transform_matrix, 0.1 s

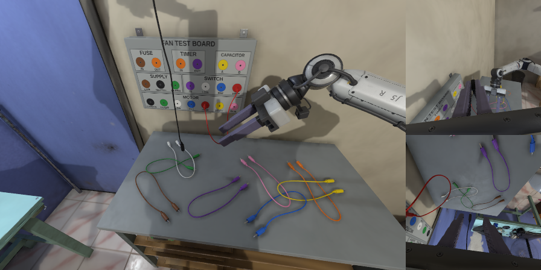R 491 -63 222, 6 71 -70, -100 8 0, 48. L 519 57 604, 31 -85 -42, -94 -34 0, 11. Base. Head 0 40. Camera 155 0 504, 77 0 -64, 0 -100 0
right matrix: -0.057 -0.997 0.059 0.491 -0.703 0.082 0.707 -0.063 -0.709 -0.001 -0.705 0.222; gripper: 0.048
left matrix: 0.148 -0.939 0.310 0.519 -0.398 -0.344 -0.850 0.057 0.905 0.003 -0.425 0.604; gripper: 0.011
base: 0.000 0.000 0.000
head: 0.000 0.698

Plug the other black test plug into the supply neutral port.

left gripper: 0.000
